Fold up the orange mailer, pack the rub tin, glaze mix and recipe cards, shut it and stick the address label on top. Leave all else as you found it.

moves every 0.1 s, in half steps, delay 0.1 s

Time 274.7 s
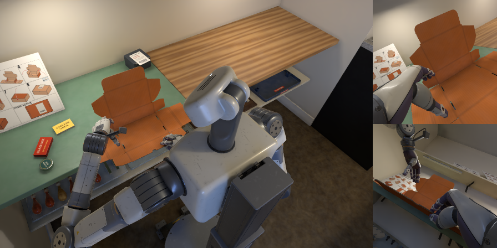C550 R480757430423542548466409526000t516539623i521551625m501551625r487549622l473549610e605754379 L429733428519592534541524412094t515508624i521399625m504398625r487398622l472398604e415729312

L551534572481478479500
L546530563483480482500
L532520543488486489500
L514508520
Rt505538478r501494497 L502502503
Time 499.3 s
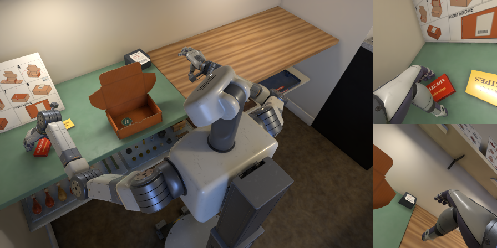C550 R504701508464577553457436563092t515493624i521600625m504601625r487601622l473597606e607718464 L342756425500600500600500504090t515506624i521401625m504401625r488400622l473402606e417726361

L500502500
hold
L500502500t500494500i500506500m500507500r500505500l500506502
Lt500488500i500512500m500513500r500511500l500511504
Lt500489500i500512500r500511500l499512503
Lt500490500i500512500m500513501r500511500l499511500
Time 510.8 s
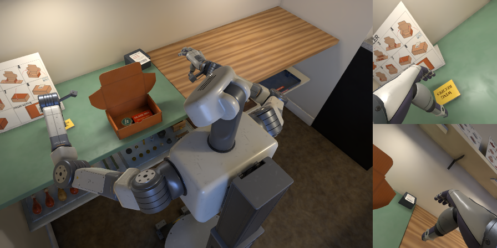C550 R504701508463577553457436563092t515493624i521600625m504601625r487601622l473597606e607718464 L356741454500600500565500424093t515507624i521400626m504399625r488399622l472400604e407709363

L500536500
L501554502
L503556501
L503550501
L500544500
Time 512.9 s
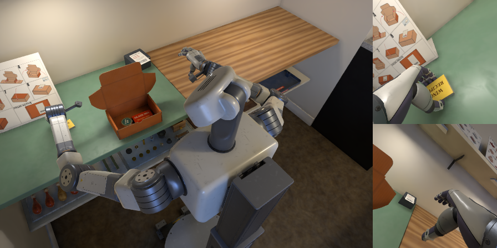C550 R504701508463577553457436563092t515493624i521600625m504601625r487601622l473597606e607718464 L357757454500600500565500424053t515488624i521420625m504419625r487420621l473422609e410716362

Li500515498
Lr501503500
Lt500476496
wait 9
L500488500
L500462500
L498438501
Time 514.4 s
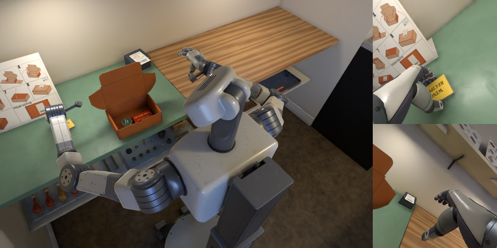C550 R504701508463577553457436563092t515493624i521600625m504601625r487601622l473597606e607718464 L357757454500600500565500424053t515488624i521420625m504420625r488420622l473424609e410715362

L500430500
L499448498t499476496
L500474500
hold
hold
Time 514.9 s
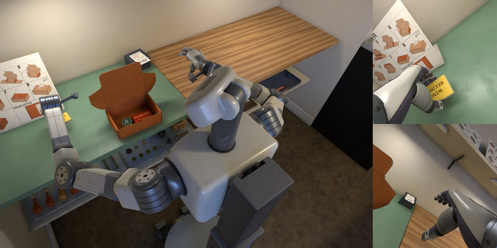C550 R504701508463577553457436563092t515493624i521600625m504601625r487601622l473597606e607718464 L356744454500600500565500424053t515488624i521421625m504420625r488420622l473424609e408711362

hold
L525488483500504500500e491504470
L552476462500506500500e486512440
L569468445500506500500
L579466439499506498500
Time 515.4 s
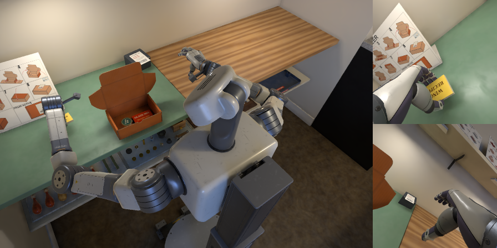C550 R504701508463577553457436563092t515493624i521600625m504601625r487601622l473597606e607717464 L362741451500600500563500422053t514488624i521421625m504420625r488420622l473424609e406712356

L584464438499508498500
L584464443499508498500
L590464451499508498500
L597466461499508498500
L599476488499506498500
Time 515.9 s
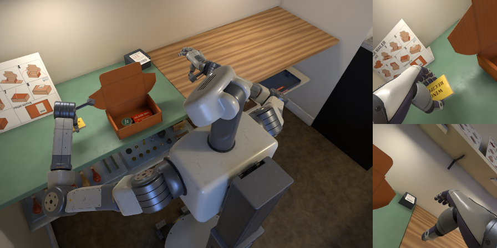C550 R504701508463577553457436563092t515493624i521600625m504601625r487601622l473597606e607717464 L384732435499600500558501419053t514488624i521421625m504420625r488420622l473424609e404715339

L601484516499504498500
L600492541
L595496554499502498500e515510572
L590498562e520508579
L590500562500502500500
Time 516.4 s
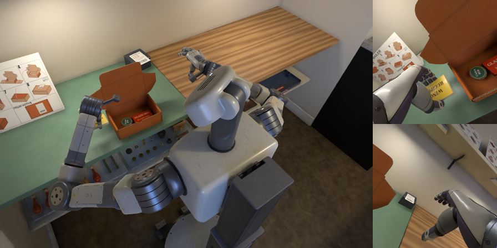C550 R504701508464577553457436563092t515493624i521600625m504601625r487601622l473597606e607718464 L410728440500600500555500417053t514488624i521421625m504420625r488420622l473424609e407718347

L590500562500502500500
L590500562
L590500562500502500500
L589504560
L583516562
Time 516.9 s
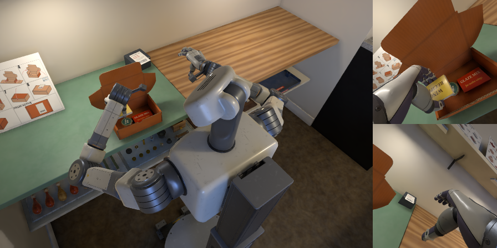C550 R504701508464577553457436563092t515493624i521600625m504601625r487601622l473597606e607718464 L434728457500600500554500416053t514488624i521421625m504420625r488420622l473424609e416719370

L575534560
L558560553502502499500e540516533
L538580542
L516578520
L503564505
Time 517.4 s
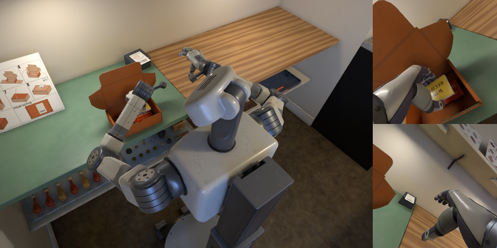C550 R504701508464577553457436563092t515493624i521600625m504601625r487601622l473597606e607718464 L451740472500600500553500415053t514488624i521421625m504420625r488420622l473424609e428723382

L499550498
L499538498
L498522501
hold
L500500500
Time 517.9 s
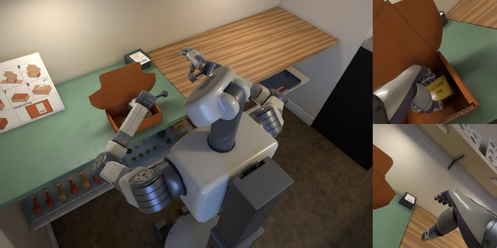C550 R504701508463577553457436563092t515493624i521600625m504601625r487601622l473597606e607718464 L452752472500600500553500415053t514488624i521421625m504420625r488420622l473424609e430728379

Lt501476496m501508498r499503500
Lt501482498i500510499m501506499r500502500
Lt500494500i500504500m500502500r500501500
Lt500501500i500499500m499499500r501499500l500499500
Lt500503500i500497500m499497500r500497500l500496500
Lt500504500i500495500m500495500r500494500l500494500
Lt500509500i500489500m500490500r500491500l500484499
Lt500506500i500492500m500492500l500487499
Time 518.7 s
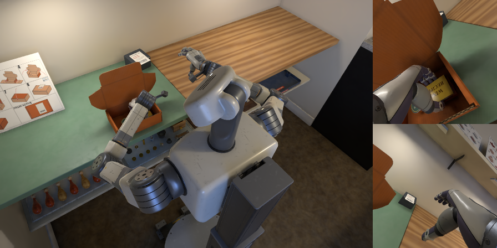C550 R504701508464577553457436563092t515493624i521600625m504601625r487601622l473597606e607718464 L452752472500600500553500415059t514491625i521417625m504417626r487416622l473421609e430728379

Lm500496500
hold
hold
L500496500t501499500
L502468499
L501436497
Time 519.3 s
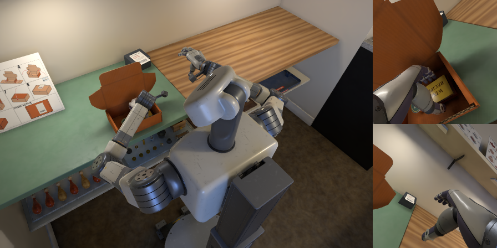C550 R504701508463577553457436563092t515493624i521600625m504601625r487601622l473597606e607718464 L452752472500600500553500415073t515497625i521409625m504410626r488410622l473408608e430728379

L495412493502498499500
L487410487504496495500e479464512
L464432469508492487500
L442462450514486478500
L431482441519484475500
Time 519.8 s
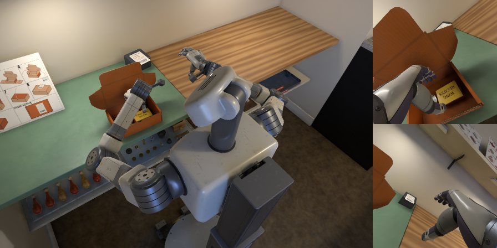C550 R504701508463577553457436563092t515493624i521600625m504601625r487601622l473597606e607718464 L448732469505600504556501417072t515497625i521409625m504410626r488410622l473408608e425722380

L431486441521484474500
L438490448520482476500
L448494456521482478500
L455500463523480480500
L459504465523480480500
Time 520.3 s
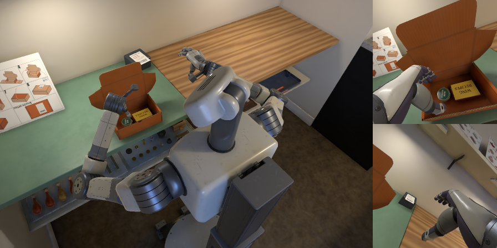C550 R504701508463577553457436563092t515493624i521600625m504601625r487601622l473597606e607718464 L432729456524594525568502427072t515497625i521409625m504410626r488410622l473408608e417729358

L464504469522480483500
L466504472522478483500e508522434
L468506474524478481500e514524435
L470508474525478483500e519526439
L470510474523478484500e525530444
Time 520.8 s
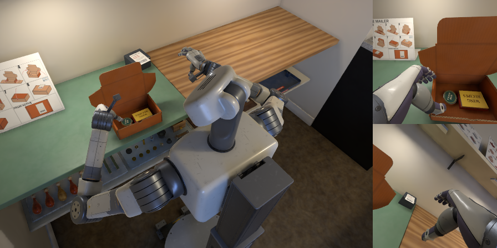C550 R504701508463577553457436563092t515493624i521600625m504601625r487601622l473597606e607717464 L423729448532581549582503442072t515497625i521409625m504410626r488410622l473408608e419736340

L470508474523478484500e530528448
L471508476523478484500
L475508478521480485500
L485506486513488491500
hold
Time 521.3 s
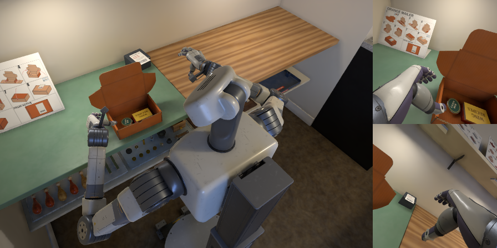C550 R504701508463577553457436563092t515493624i521600625m504601625r487601622l473597606e607717464 L415730442531563571592500460072t515497625i521409625m504410626r488410622l473408608e427744326

hold
hold
R474496484508500502500 L503514512503500498500t500489500i500512500m500512500r500511500l500508501
R447492468516500506500 L506526523508500497500
R426490456522500507500 L504536519t500490500i500510500m500506500r500510500l500507501
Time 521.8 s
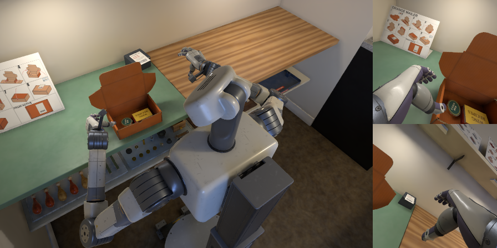C550 R503701507463575554457434562092t515493624i521600625m504601625r487601622l473597606e605719464 L415731443531560574592500461067t515494625i521412626m504413626r488412622l473410609e429745326

R418488454523502509500 L501534512503500498500t500490499m500503499l500505500
R416488451524500508500e406540497 L501532504t500498500
R416488451524500508500e411532493 L501528502t500490498i499507499m500506499
R417486453524500508500e412530488 L502518499t500502500i499500500m500501500
R415488454524500508500e414526484 Lt499503500i500499500
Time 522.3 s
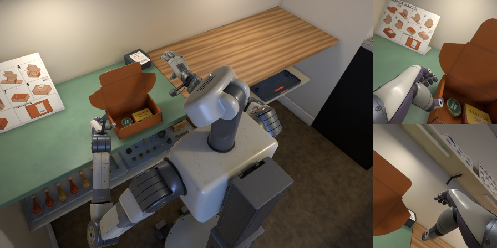C550 R481697495459560569462420547092t515493624i521600625m504601625r487601622l473597606e582730464 L416740446532557575592500461043t516482624i521424625m504423625r488422622l473420609e434748325

R412488453526500509500e416522480 L498506501500500500500t497505501
R412488456526500509500e419516480 Lt496505501
R410490464522500507500e419508480 L500504500t495505500
R405494478516500506500e420500482
R401502497509498503500e424490484 Lt494505500
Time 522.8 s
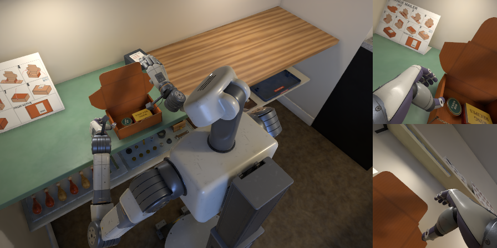C550 R458693484455540580469409528092t515493624i521600625m504601625r487601622l473597606e559735459 L416740446532557576592500461045t518482625i521423625m504422625r488422622l473420609e434749325

R405510509506498501500e431486487 Lt494505500
R416520516e442488486 Lt493505500
R435530515e459494487
R465542512e485504489 Lt492505500
R489548505501500502500e505514489
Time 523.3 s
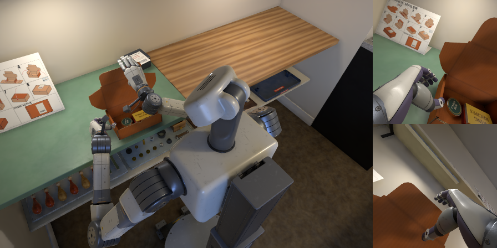C550 R435696485454535582470407523092t515493624i521600625m504601625r487601622l473597606e541732454 L415740446532557576592500461046t517483624i521423625m504422625r488422622l473420609e434748325

R501536502510498508500e515514494 Lt491506500
R504520502518496512500
R504516502522496514500i500495502
R503518501525496515500 Lt492506499
R508522494525496515500i500492503
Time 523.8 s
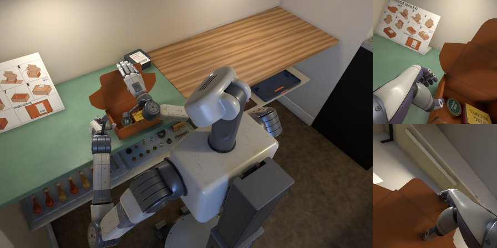C550 R434702485450522584477403512095t515494624i521606624m504601625r487601622l473597606e544735453 L416740446532557576592500461046t516484625i521423625m504422625r488422622l473420609e434748325

R511526488523496513500i499490503 Lt491506499
R514530481514498507500i500487504
R515534480t500502500i500492503l499502499
R509530489t501513502i500488504m500495500r500497501
R503526501t501525502i500482506m500491501r501495501
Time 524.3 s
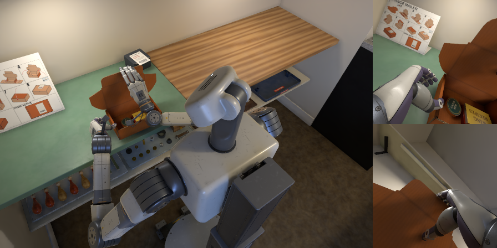C550 R437704480447503585487401495096t515495625i521611622m504603625r487603621l473597606e548738452 L416739446532557576592500461047t515484624i521423625m504422625r488422622l473420609e434748325

Rt501529501i500478507m501488501
Rt500518500i500479506m501490501
Rt499477498i501490503m501499500r500498500l500504498 Lt492505500
R495526511t499470498i501488503r500498500
Ri501486503
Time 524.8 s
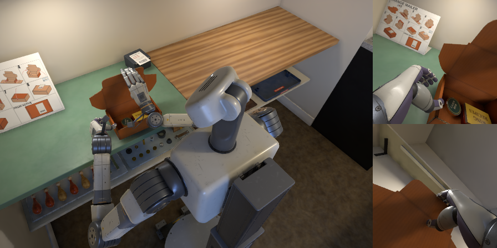C550 R438704479447502585488401495073t515518627i521610622m504602625r487603621l473597606e549738452 L416739445532557576592500461047t515485624i521423625m504422625r488422622l473420609e434748325

Ri500482505m500495501r500495501
R498518504i500479505r500494502l499502499
R502512496i501478506m500494501r501493502
R507510488499500498500i501476506m501494501r501493502
R509514484i501476506m501495500
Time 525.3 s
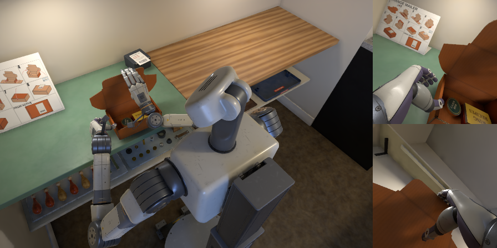C550 R438704478447503585487401495096t515493625i521608622m504602625r487602621l473598605e549738452 L416739446532557576592500461047t515485625i521423625m504422625r488422622l473420609e434748325

R509522484i500477505
R508530487497502495500i500477504e514508495 Lt493504500
R508538490494502492500m500500499
R505544494492502491500i501476504m500501500r500499500
R502550496490502490500i501474504 Lt493504499
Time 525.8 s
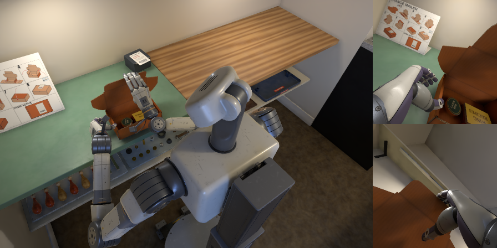C550 R442705472447503585488401496094t515493625i521605624m504598625r488599622l472599605e551740450 L416739445532557576592500461047t515484625i521423625m504422625r488422622l473420609e434748325

R500548500488502489500i501475504r500500499
R503536498485502489500m500501500r500502499
R505530494485504489500i500493501r500503500
R504524495486504490500i500497500m500501500r500502500
Ri499500500m500501500
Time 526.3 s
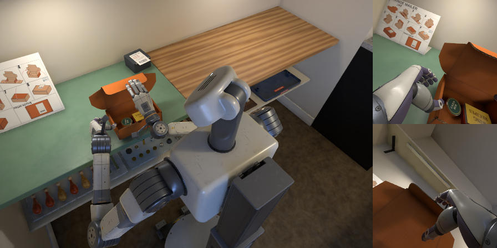C550 R443714470449516585480402506085t515493625i522586628m504599625r488600622l472599605e553744447 L416739446532557576592500461048t515485624i521423625m504422625r488422622l473420609e434748325

Ri499502500 Lt493502500
Ri500503500
Ri500503499
Ri500502499
Ri500501499 Lt494502499
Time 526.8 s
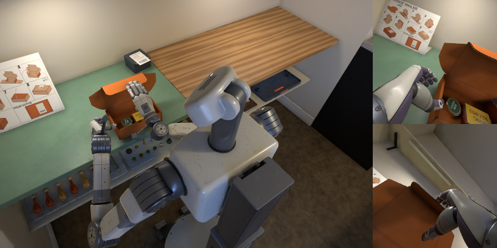C550 R443716470450519584478403509090t515493625i521595627m504600625r488601622l472599605e553745445 L416739446532557576592500461048t515485625i521423625m504422625r488422622l473420609e434748325

R499504503499500498500i500501500 Lt494501499
hold
hold
R498504501498500497500i501497501
R500510500490502492500
